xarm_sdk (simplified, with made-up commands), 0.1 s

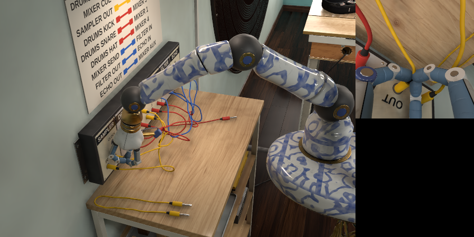R 638 264 91, 24 0 -97, -16 99 -4, 1, tips 0 -12 132, 5 1 132, -6 5 131. Base. Camera 91 1079 896, 33 -76 -56, -93 -37 -5
arm.set_servo_cartesian([637.9, 264.5, 91.4, -177.6, 13.6, -170.2])
arm.set_gripper_position(5)
arm.move_thumb(0.0, -12.3, 131.9)
arm.move_index(5.4, 1.0, 132.4)
arm.move_middle(-5.6, 5.0, 130.7)
base.move(0.0, 0.0, 0.0)

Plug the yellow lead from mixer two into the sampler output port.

arm.set_servo_cartesian([646.4, 264.5, 91.2, -177.6, 13.8, -170.1])
arm.set_gripper_position(0)
arm.move_thumb(0.0, -6.0, 128.0)
arm.move_index(-6.0, -4.2, 124.5)
arm.move_middle(-0.7, 0.2, 125.3)
base.move(0.2, 0.1, 0.0)
